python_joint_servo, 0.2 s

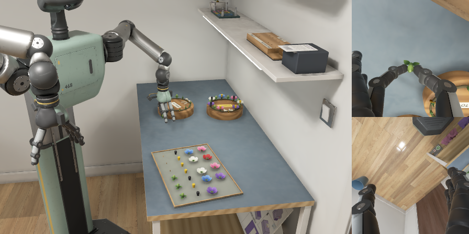R joints -15 135 26 123 -66 37 59, 420 -325 393, 0 0 -100, 0 100 0, 126, tips 0 -75 145, 23 74 147, 0 74 147, -23 74 147. L joints 84 127 -114 128 -65 -14 60, 136 523 92, -1 0 -100, -89 45 1, 8, tips 0 14 144, 23 -89 140, 0 -12 146, -23 -88 140. Torso joints 825. Base. Camera 1249 -820 944, -54 71 -45, 80 60 -1
right.servo_j([-0.266, 2.361, 0.458, 2.155, -1.149, 0.654, 1.023])
right.gripper.move(0.126)
right.move_thumb(0.000, -0.075, 0.145)
right.move_index(0.023, 0.074, 0.147)
right.move_middle(0.000, 0.074, 0.147)
right.move_ring(-0.023, 0.074, 0.147)
left.servo_j([1.464, 2.215, -1.995, 2.237, -1.127, -0.252, 1.054])
left.gripper.move(0.008)
left.move_thumb(0.000, 0.014, 0.144)
left.move_index(0.023, -0.089, 0.140)
left.move_middle(0.000, -0.012, 0.146)
left.move_ring(-0.023, -0.088, 0.140)
torso.move(0.825)
base.move(0.000, 0.000, 0.000)

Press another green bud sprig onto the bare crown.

right.servo_j([-0.266, 2.362, 0.458, 2.154, -1.150, 0.655, 1.022])
left.servo_j([1.447, 2.325, -1.966, 2.154, -1.113, -0.192, 0.888])
left.gripper.move(0.000)
left.move_thumb(0.000, 0.010, 0.143)
left.move_middle(0.000, -0.007, 0.145)
